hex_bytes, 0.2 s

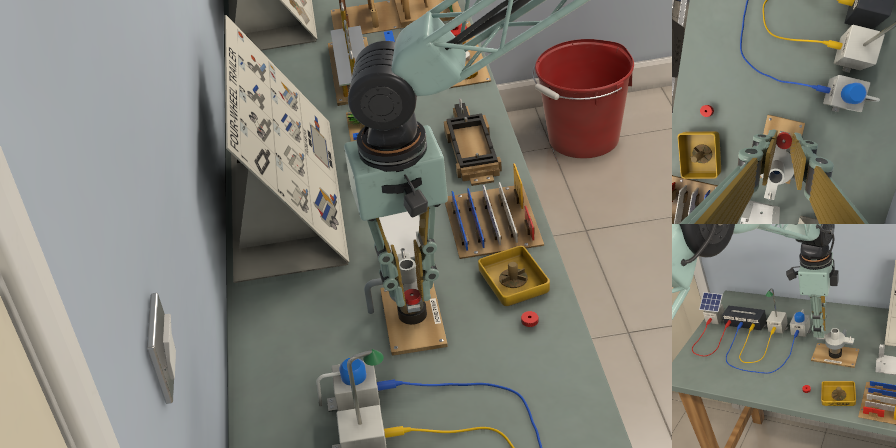R -41 1082 1194, 0 100 0, -98 0 -18, 24. Camera 1196, -9 62 78, 99 14 0

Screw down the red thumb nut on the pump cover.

800800800801801816FFF
